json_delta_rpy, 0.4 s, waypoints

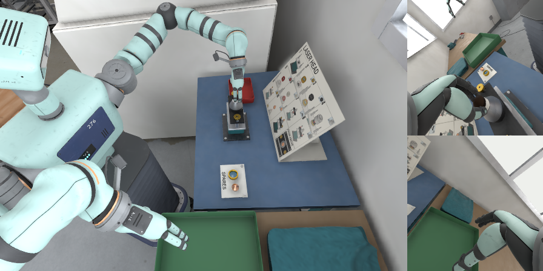R 480 -138 351, 0 0 -100, 100 0 0, 81, tips 13 -10 103, 18 89 104, 3 90 105. L 448 412 200, -1 1 -100, -47 88 1, 20, tips 13 -23 104, 18 -56 106, 4 -55 104. Base. Camera 636 -160 801, -32 48 -82, 91 41 -11

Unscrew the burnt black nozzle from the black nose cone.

{"right": {"position": {"x": 0.4, "y": 0.2, "z": -0.1}}, "left": {"position": {"x": 0.0, "y": -1.3, "z": 0.3}, "rotation": {"roll": -0.4, "pitch": -0.8, "yaw": 15.8}, "grip": 0.07, "thumb": {"thumb_x": 3.5, "thumb_y": -19.9, "thumb_z": -6.9}, "index": {"index_x": -1.3, "index_y": 15.0, "index_z": -5.0}, "middle": {"middle_x": 0.2, "middle_y": 4.9, "middle_z": -1.8}}}
